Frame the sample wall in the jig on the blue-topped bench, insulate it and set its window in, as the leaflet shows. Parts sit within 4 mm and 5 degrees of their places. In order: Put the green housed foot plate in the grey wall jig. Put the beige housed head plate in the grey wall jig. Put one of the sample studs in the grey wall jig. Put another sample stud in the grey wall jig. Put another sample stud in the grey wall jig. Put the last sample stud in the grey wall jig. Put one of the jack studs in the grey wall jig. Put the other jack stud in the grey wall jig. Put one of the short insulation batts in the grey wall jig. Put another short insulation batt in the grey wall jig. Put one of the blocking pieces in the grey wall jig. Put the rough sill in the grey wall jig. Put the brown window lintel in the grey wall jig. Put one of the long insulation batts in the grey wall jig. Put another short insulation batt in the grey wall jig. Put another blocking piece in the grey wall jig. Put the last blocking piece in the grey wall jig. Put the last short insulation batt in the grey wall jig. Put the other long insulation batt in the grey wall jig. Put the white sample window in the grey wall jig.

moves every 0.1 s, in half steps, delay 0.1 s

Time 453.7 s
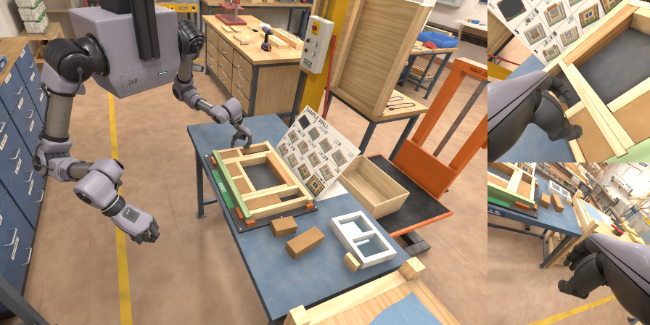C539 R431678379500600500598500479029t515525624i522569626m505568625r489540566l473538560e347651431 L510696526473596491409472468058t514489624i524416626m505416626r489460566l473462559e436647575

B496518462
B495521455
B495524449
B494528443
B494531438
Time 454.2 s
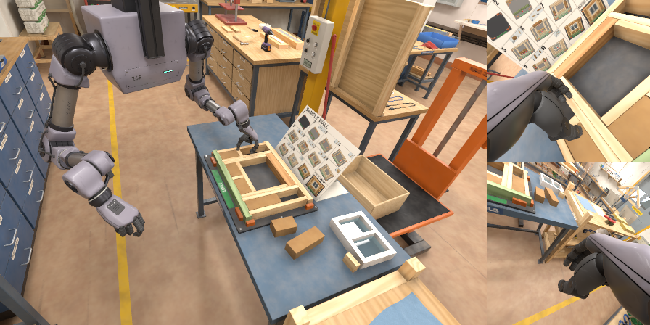C539 R419678385500600500594500465029t515525624i522569626m505568625r489540566l473538560e343651450 L518696519472596495406472482058t514489624i524416626m505416626r489460566l473462559e452647578

B493533433
B493534428
B493536424
B493538421
B493539420
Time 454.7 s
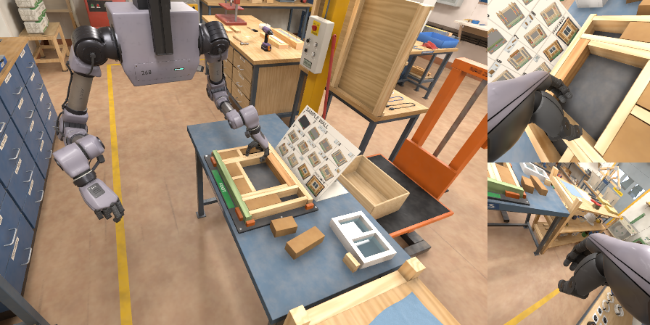C539 R399678401500600500582500442029t515525624i522569626m505568625r489540566l473538560e342651482 L529696505472596502404472506058t514489624i524416626m505416626r489460566l473462559e481647579

B493540418
B493541415
B492542414
B492542413
B492542413
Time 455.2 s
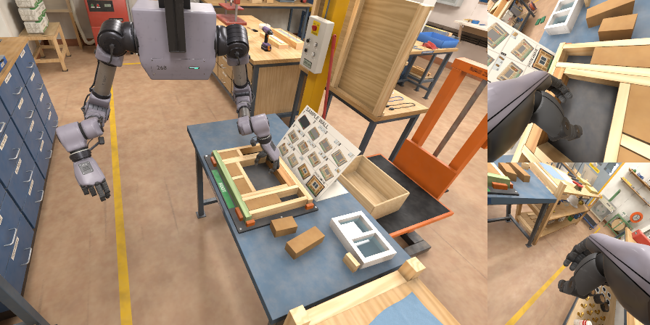C539 R384678422500600500563500422029t515525624i522569626m505568625r489540566l473538560e352651520 L537696488474596510410472532058t514489624i524416626m505416626r489460566l473462559e514647570

B493541415
B493541417
B493540419
B493537423
B493536425
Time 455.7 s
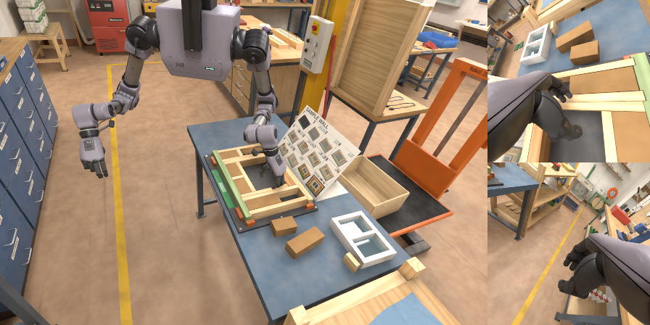C539 R374678454501600500533500405029t515525624i522569626m505568625r489540566l473538560e375651553 L541696463479596518426472561058t514489624i524416626m505416626r489460566l473462559e544647551

B493534429
B493533432
B494530437
B495527443
L497500499498500501500 B495525448
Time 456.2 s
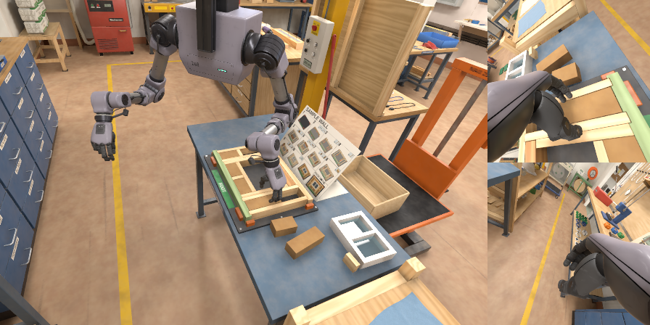C539 R374678479500600500507500400029t515525624i522569626m505568625r489540566l473538560e400651575 L537696445484596523444472578058t514489624i524416626m505416626r489460566l473462559e563647530

B495522455
B495519461
B496515468
B497512474
L500500500 B498508482
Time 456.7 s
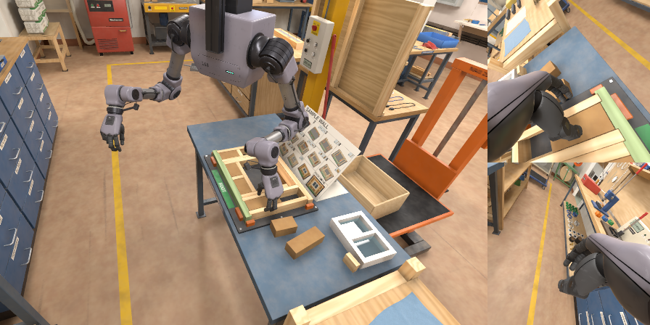C539 R377678494500600500491500400029t515525624i522569626m505568625r489540566l473538560e418651584 L532696435488596525457472586058t514489624i524416626m505416626r489460566l473462559e571647514

B499505490
hold
hold
hold
hold
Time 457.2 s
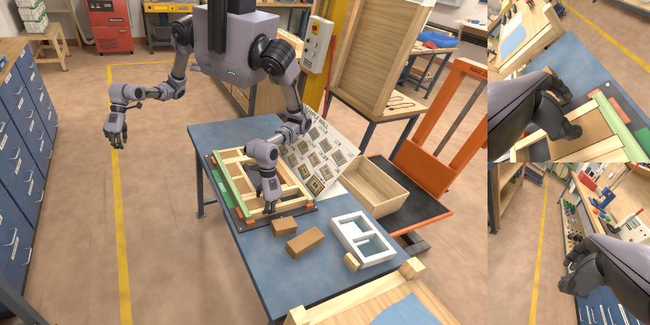C539 R378678497500600500488500401029t515525624i522569626m505568625r489540566l473538560e422651586 L531696432489596525460473588058t514489624i524416626m505416626r489460566l473462559e573647510

hold
L497500493498508501500t501497500i500502500m500503500
L493500485495516503500t501493500i499506500m500506500
L492500477493526503500t500490500i499509500m500509500
L489500472491532504500t500489500i499510500m500511500
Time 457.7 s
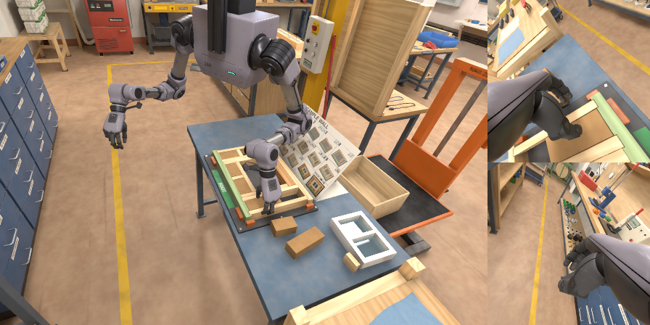C539 R377678497500600500488500401029t515525624i522569626m505568625r489540566l473538560e422651586 L531696431489596525464473589055t515488624i524418626m505418626r489460566l473462559e574647510

L487498468490534507500t500490500i499510500m500511500
L488498470490534507500t500497500i499506500m500506500
L490500469489536505500t500497500i500505500m500504500
L488500470491534504500m500502499
L488500470491534504500t500494499i500504499m500504499r500500499l500500499
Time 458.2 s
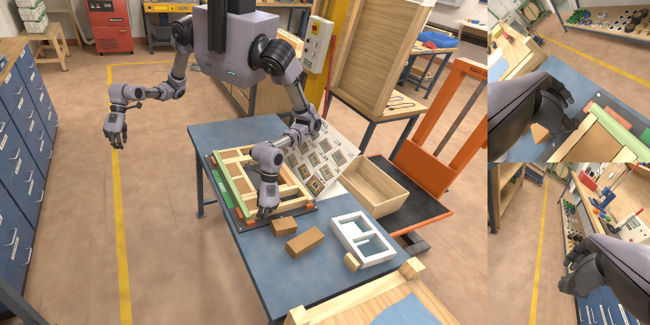C539 R378678497500600500488500401029t515525624i522569626m505568625r489540566l473538560e422651586 L527696423492598519497481598029t515476624i522432626m505432626r489460566l473462559e582643502

L487498468491536504500t500499500i500500499m500500499r500501500l500500501
L488500470490536502500i500499500m500499500l500500501
L488500470490534502500r500500501
L486500471493534503500
L487498468492536502500
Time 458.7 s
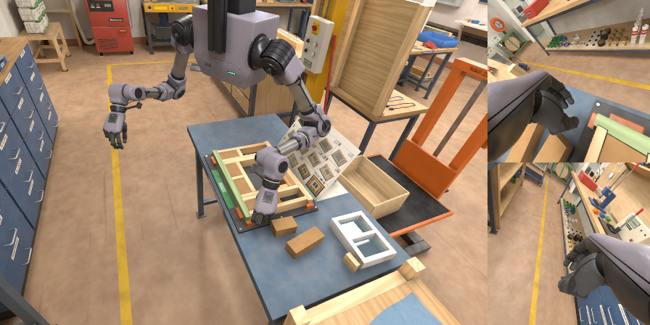C539 R378678497500600500488500401029t515525624i522569626m505568625r489540566l473538560e422651586 L525696415494599513526488596025t515473624i522433625m505433625r489460566l473462560e589639493

L487498468492536502500
L488500470492534502500
L488500470492534502500
L487500468492536502500
L489500467493536499500
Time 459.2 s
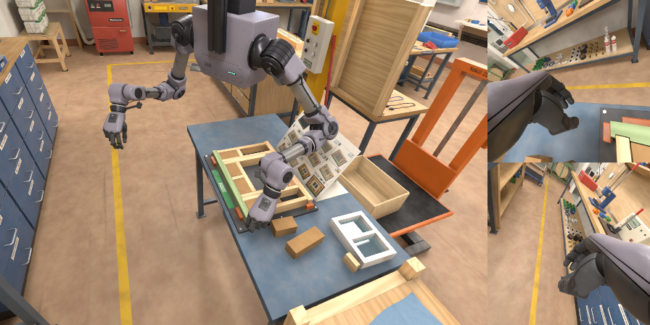C539 R378678497500600500488500401029t515525624i522569626m505568625r489540566l473538560e422651586 L521696406497600507558496581026t515474624i522433625m505433625r489460566l473462560e592636482

L493500466493536499500
L505500458493536499500
L525500449495534498500
L551498439495528498500
L571498434497520499500
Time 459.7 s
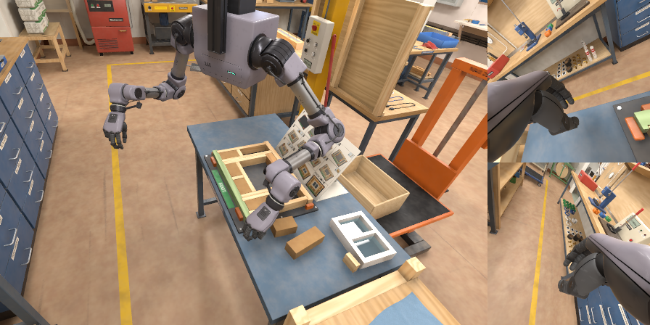C539 R377678497500600500488500401029t515525624i522569626m505568625r489540566l473538560e422651586 L522696395499600501582500558026t515474624i522433625m505433625r489460566l473462560e594631469

L582500435500512500500
L586498438500506500500
L587500440500504500500
L588500442500504500500
L588500442500504500500
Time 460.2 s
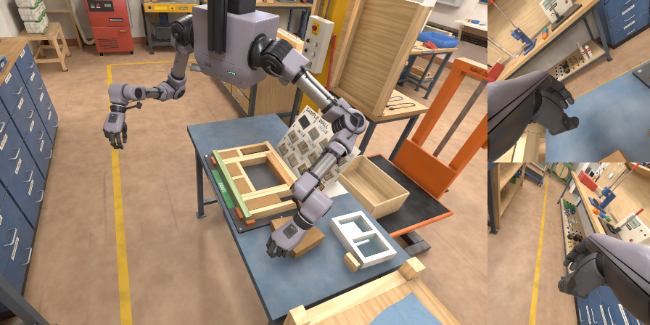C539 R378678497500600500488500401029t515525624i522569626m505568625r489540566l473538560e422651586 L541696380500600500588500548026t515474624i522433625m505433625r489460566l473462560e600613453

L586500442
L568500453500502500500
L551500467
L529500482
hold
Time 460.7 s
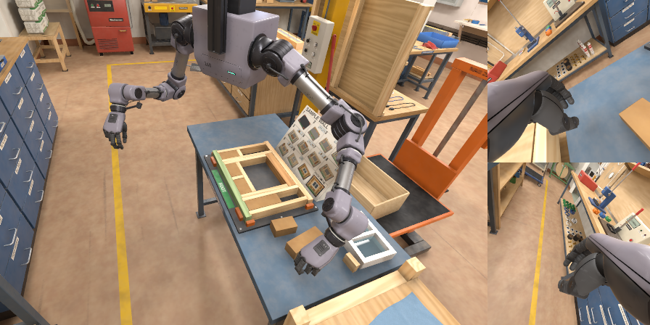C539 R378678497500600500488500401029t515525624i522569626m505568625r489540566l473538560e422651586 L562696366499600500589501546026t515474624i522433625m505433625r489460566l473462560e596611445

hold
hold
hold
L500500500500502500500
B497502500
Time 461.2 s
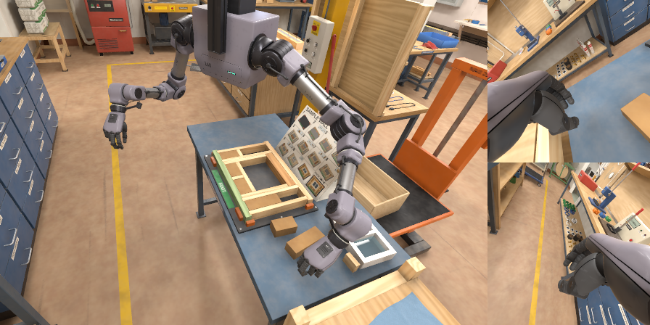C539 R378678497500600500488500401029t515525624i522569626m505568625r489540566l473538560e422651586 L564696364500600500589500546026t515474624i522433625m505433625r489460566l473462560e596612445

B490507499
B478514498
B467521497
B458527495
B452531495
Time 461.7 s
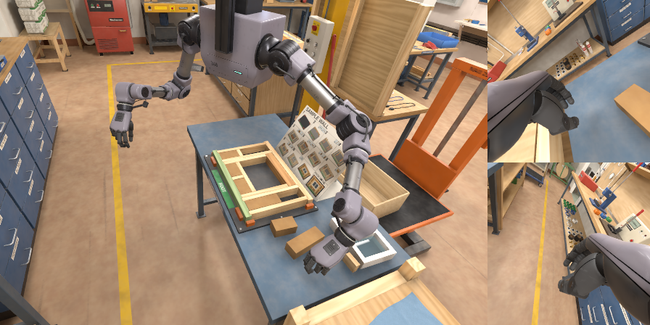C539 R384678500500600500487500401029t515525624i522569626m505568625r489540566l473538560e431651590 L570696366500600500589500545026t515474624i522433625m505433625r489460566l473462560e605612448

B448534494
B447534494
B449533495
B455529496
B461525496
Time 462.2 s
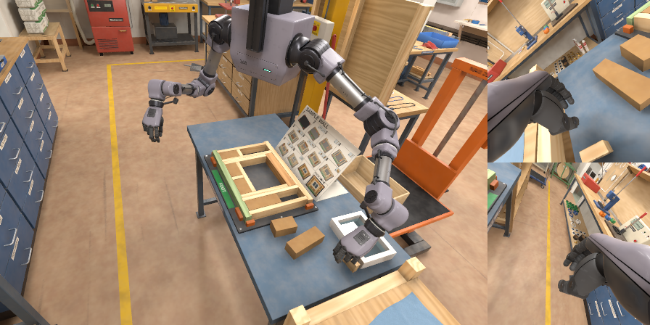C539 R416678514500600500485500401029t515525624i522569626m505568625r489540566l473538560e463651602 L600696377500600500590500543026t515474624i522433625m505433625r489460566l473462560e633612456

B470519496
B481512498
hold
hold
hold
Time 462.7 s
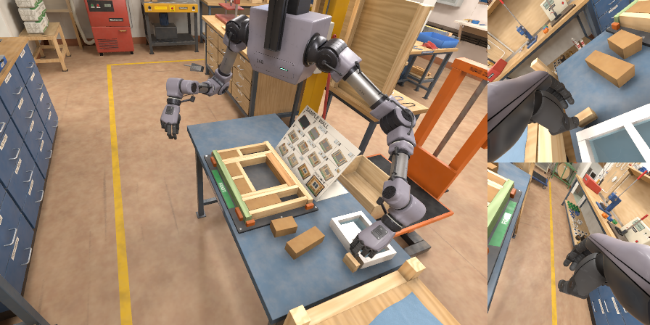C539 R432678520500600500484500401029t515525624i522569626m505568625r489540566l473538560e479651608 L614696381500600500591500542026t515474624i522433625m505433625r489460566l473462560e647612461

hold
hold
hold
L500504500
L500520500
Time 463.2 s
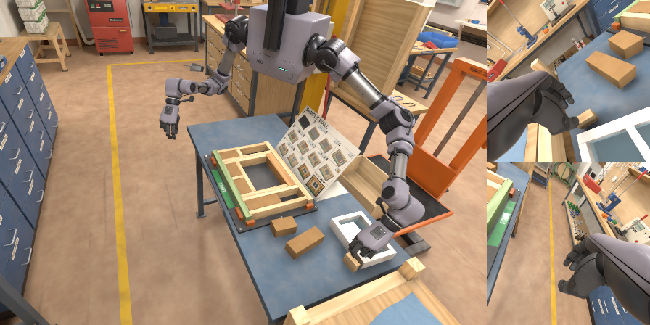C539 R431678520500600500484500401029t515525624i522569626m505568625r489540566l473538560e478651607 L613696381500600500591500542026t515474624i522433625m505433625r489460566l473462560e647612460

L497538499
L496546500
L497544499
L499536498
L500530500
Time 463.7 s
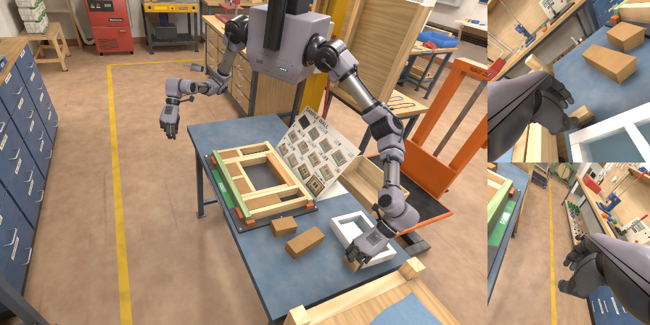C539 R431678520500600500484500401029t515525624i522569626m505568625r489540566l473538560e478651607 L612704381499600500591500542026t515474624i522433625m505433625r489460566l473462560e640620461

L500522500499502498500
L500518500
hold
hold
L500500500
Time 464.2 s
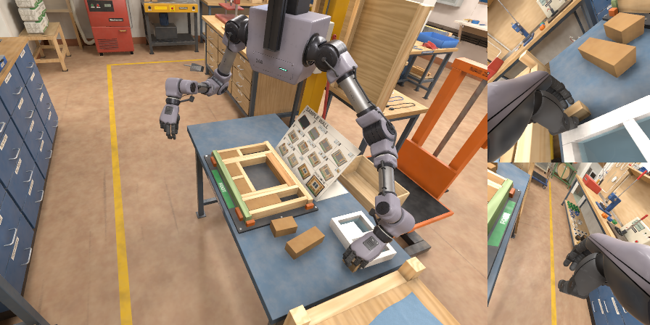C539 R431678520500600500484500401029t515525624i522569626m505568625r489540566l473538560e478651607 L612710381500600500591500541026t515474624i522433625m505433625r489460566l473462560e636625460

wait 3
Lt500496500i500504500m500503500
Lt500495500i500505500m500504500
Lt500495500i499505500m500505500
Lt500495500i499505500m500505500
Lt500501500i500503500m500505500
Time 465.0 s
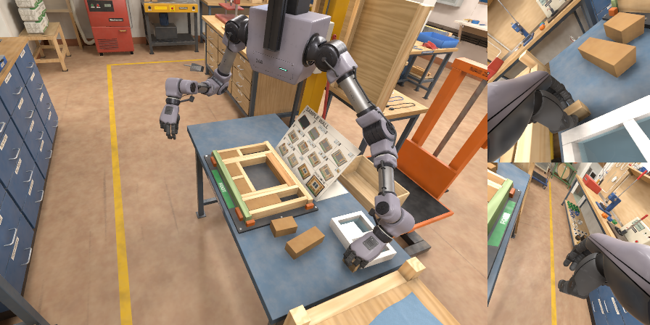C539 R431678520500600500484500401029t515525624i522569626m505568625r489540566l473538560e478651607 L612710381500600500591500541018t515470625i522437626m505437625r489460566l473462560e636625460

Lt501494498i500503499m500502499l500500499
Lt502482494i499508497m500506497r500500497l500500497
Lt503472489i499511495m500509495
L500490500t502475490r500500497l500500497
L502472499t503475491i499513496m500511495r500500497l500500498
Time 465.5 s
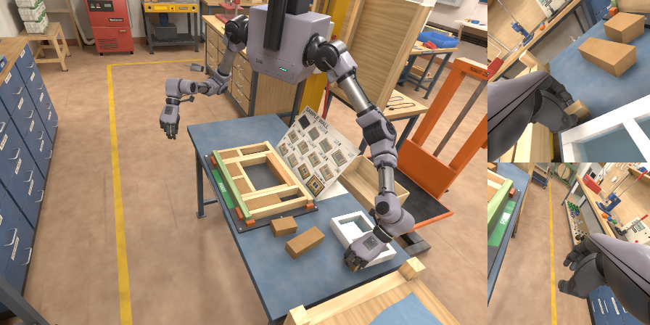C539 R431678520500600500484500401029t515525624i522569626m505568625r489540566l473538560e478651607 L612710381500600500591500541014t515468624i522439625m505439625r489460564l473462557e636625460

L504450498t503475490i499514495m500512494r500500497l500500498
L502432499t503474490i499515495m500513494r500500497l500500498
L489428496501498502500t503475491i499514495m500512495r500500497l500500498
L472434491501494502500t503476491l500499498
L445450481501490502500t503477491i499513495m500511495r500499497l500499498
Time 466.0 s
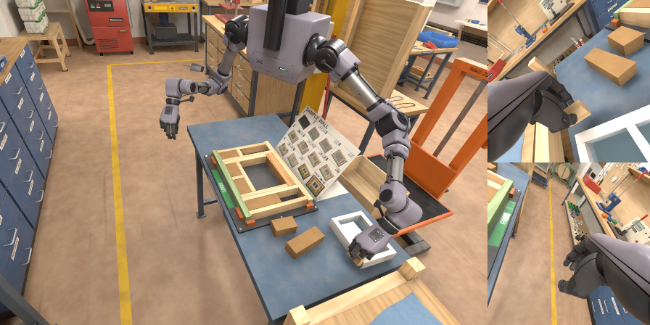C539 R431678520500600500484500401029t515525624i522569626m505568625r489540566l473538560e478651607 L612697381500600500591500542014t515467624i522439625m505439625r489460559l473462554e646614461

L421474473500486500500t503478492i499512496l500499498
L401488467500482500500t503479492m500510495
L395496463500480500500r500499499l500499499
L396500462500480500500t502479493m500510496
L399500463500480500500r500498499l500499499
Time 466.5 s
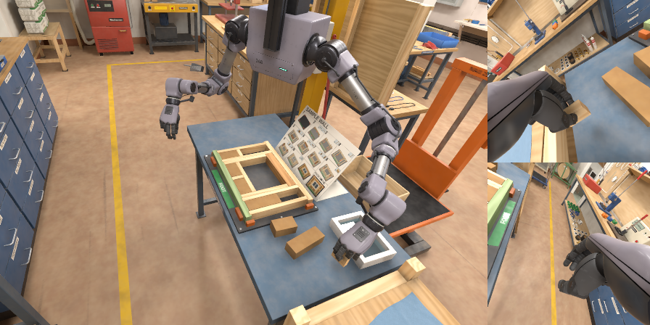C539 R431678520500600500484500401029t515525624i522569626m505568625r489540566l473538560e478651607 L593690374500600500585500552014t515467624i522438625m505439625r488459557l473461552e637623459

L408500468498482501500
L426500475497486499500
L453502484499492498500
L479502492t503480493i499511497m500509496
hold
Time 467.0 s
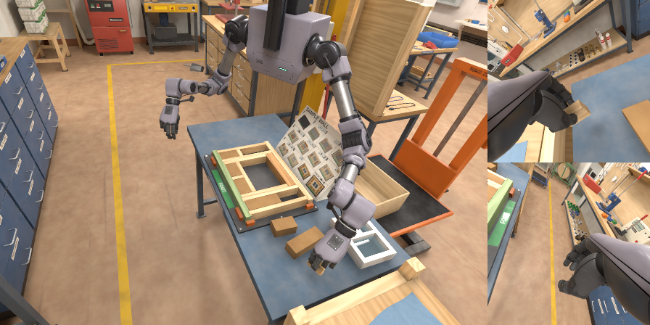C539 R431678520500600500484500401029t515525624i522569626m505568625r489540566l473538560e478651607 L570690366500600500576500565014t514468624i522439625m505439625r488457555l472460551e615635456

hold
Lt503481493
Lt502482494i499510496
Lm500508496 B501499501
B502496505
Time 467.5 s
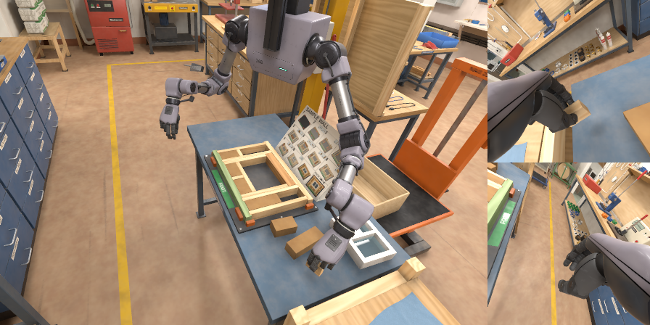C539 R431678520500600500484500401029t515525624i522569626m505568625r489540566l473538560e478651607 L569690365500600500576500565014t515468624i522439626m505439625r488457555l472460551e614636456

B505490513
Lt502480493i499511496m500509496 B509483522
B513475532
Lt503479492i499512496m500510496 B517469540
B520462549
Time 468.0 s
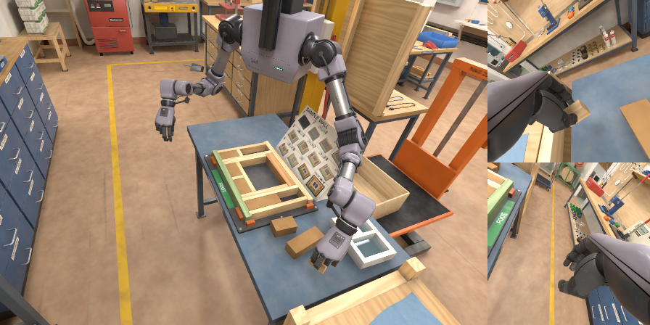C539 R426678514500600500490500400029t515525624i522569626m505568625r489540566l473538560e468651604 L573690368500600500572500570014t515468624i522439625m505439625r488457555l472460551e612636462

B524457557
B527451565
B530447570
B531445573
B534442577
